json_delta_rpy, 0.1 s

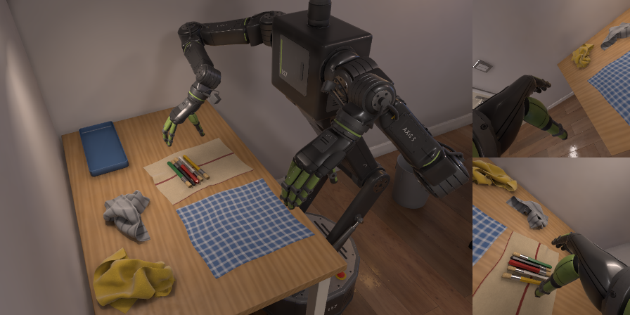R 435 -123 935, 0 0 -100, 100 0 0, 96, tips 15 -12 123, 21 106 124, 4 107 125, -13 107 122, -28 104 102. L 340 459 1133, -1 0 -100, -100 0 1, 96, tips 15 12 123, 21 -106 124, 4 -106 125, -13 -107 122, -28 -104 102. Base. Camera 712 949 1672, -31 -73 -60, -91 42 -4

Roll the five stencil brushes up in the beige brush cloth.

{"right": {"position": {"x": -1.0, "y": -1.5, "z": 0.2}, "grip": 0.99}, "left": {"position": {"x": -1.3, "y": -1.8, "z": 1.1}}, "base": {"forward": -17.2, "left": -15.9, "turn_left": -0.1}}
